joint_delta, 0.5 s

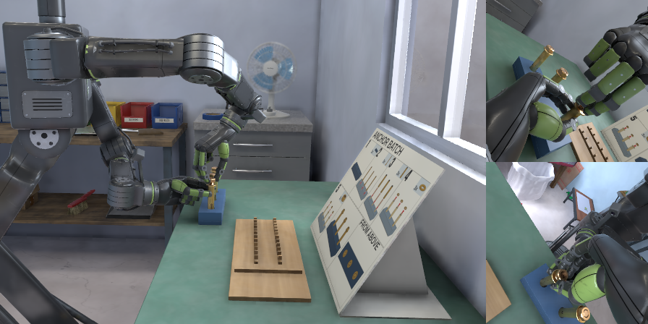R joints 93 20 -114 81 -57 96 41, 401 -128 119, -2 -1 -100, -97 -25 2, 11, tips 15 33 124, 24 60 125, 5 57 124, -10 41 57, -22 41 51. L joints 23 -8 -91 78 120 100 0, 394 -127 80, 89 -44 -14, -44 -90 0, 12, tips 16 -32 124, 24 -59 126, 6 -59 125, -10 -43 56, -22 -42 51. Torso joints 440. Base. Camera 186 -1312 441, 24 94 -23, 97 -24 2

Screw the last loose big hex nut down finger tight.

R497673514592598240916489t502518494i497488496m500492496r500500500l500501499 L500500500499501500500488t500483495i498511496m499508497r500500500l501500501 B500500500
